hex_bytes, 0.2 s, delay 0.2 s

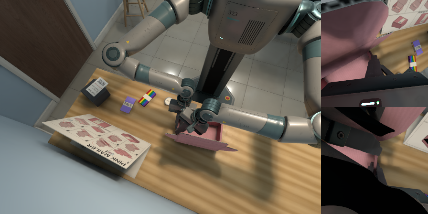R 57 878 253, -11 90 -41, -97 -1 24, 9. L 51 819 214, -43 90 -7, -76 -32 57, 0. Base. Camera 1753, -4 92 39, 100 5 0

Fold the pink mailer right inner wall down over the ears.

7FE7FC7FB800800800F177CD7C688B800800800FFF800800800
